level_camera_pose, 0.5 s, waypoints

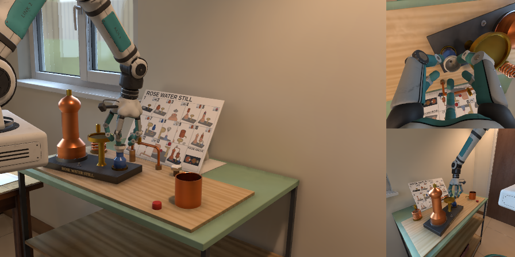R -232 340 1279, -17 98 8, 16 -5 99, 52, tips 0 -34 147, 32 -11 147, 20 28 147, -20 27 147, -32 -11 147. Base. Camera 492, 1 23 97, 100 -3 0
R442585570483598508516495599052t500500500i500500500m500500500r500500500l500500500 B500500500

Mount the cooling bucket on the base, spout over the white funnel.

R448579565484598508504493600074t500488500i512497500m507509500r493511500l488497500
